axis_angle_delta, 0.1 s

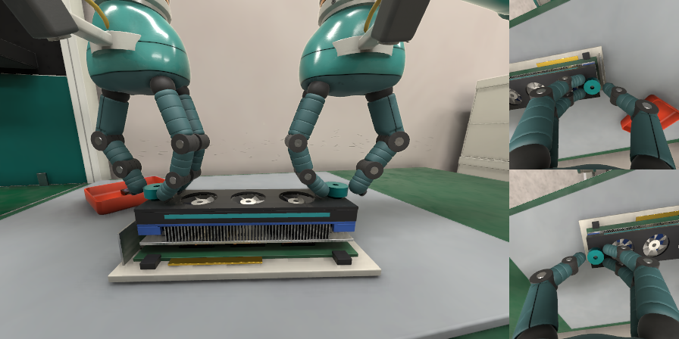R 374 -95 89, 1 -1 -100, 8 100 -1, 25, tips 0 -21 146, 12 21 146, -12 21 147. L 374 98 90, 1 0 -100, 22 98 0, 25, tips 0 21 146, 12 -21 147, -12 -20 147. Base. Camera 188 -2 140, 98 -2 -20, -2 -100 0

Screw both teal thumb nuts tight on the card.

right position: -0.1 0.0 0.0; rotation: -0.01 0.00 -1.00 0.6; gripper: 1.7; thumb: 0.0 0.5 0.0; index: 0.0 -0.5 0.0; middle: 0.0 -0.5 0.0
left position: 0.0 -0.1 -0.1; rotation: 0.00 0.01 -1.00 0.6; gripper: 1.6; thumb: 0.0 -0.5 0.0; index: 0.0 0.6 0.0; middle: 0.0 0.6 0.0
